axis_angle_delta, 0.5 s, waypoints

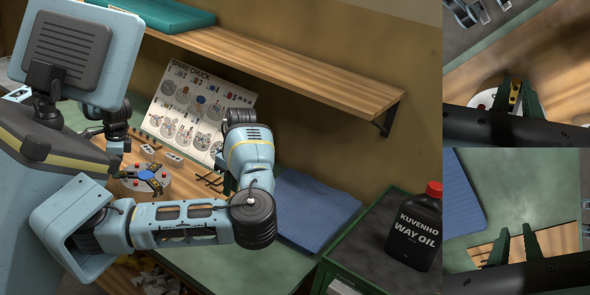R 480 -301 161, 0 -1 -100, -100 3 0, 22. L 369 52 84, -1 0 -100, 67 74 0, 18. Base. Camera -377 -901 893, 69 52 -50, 65 -75 11

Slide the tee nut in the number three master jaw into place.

right position: 0.0 0.0 0.0
left position: 0.1 -0.2 0.9; gripper: 2.0
base: 0.0 0.0 0.0
